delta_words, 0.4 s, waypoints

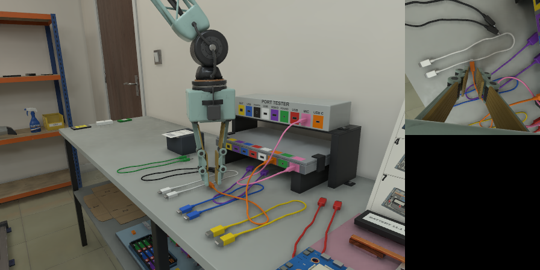R 15 303 724, 0 100 0, 99 0 15, 21. Camera 343, -1 25 97, 100 4 0

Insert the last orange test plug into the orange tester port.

R down 11 away 4 ccw 13
